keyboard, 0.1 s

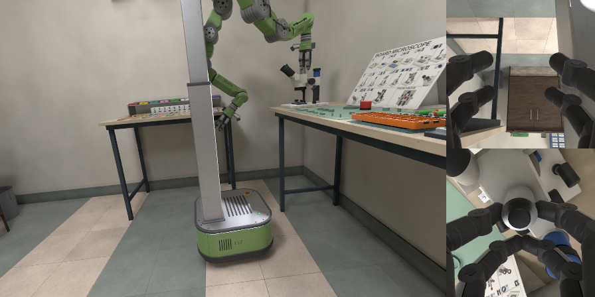R 516 -110 1356, 0 100 0, 53 0 85, 23, tips 17 -20 145, 18 19 145, -18 6 146, -18 -4 146. L -52 212 1378, -67 74 -2, 3 0 -100, 50, tips 18 33 147, 18 -33 147, -18 -33 147, -18 33 147. Base. Camera 943, -2 26 97, 100 8 0

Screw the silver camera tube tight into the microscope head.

R> s1 e3 x15 index -1 0 0
